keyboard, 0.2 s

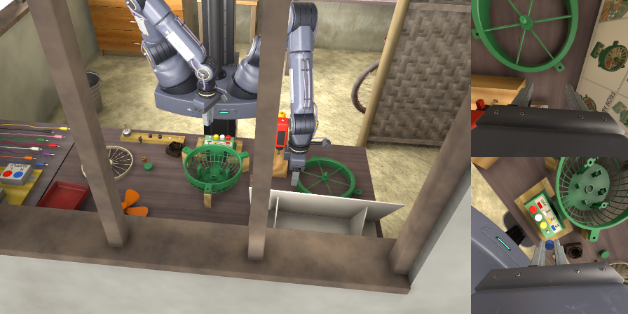R -89 938 1207, 0 100 0, -53 0 -85, 16. L 216 992 981, 0 100 0, -10 0 -99, 65. Base. Camera 1085, 1 68 73, 100 -1 0

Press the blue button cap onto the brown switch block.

R> d3 f31 w2 x9
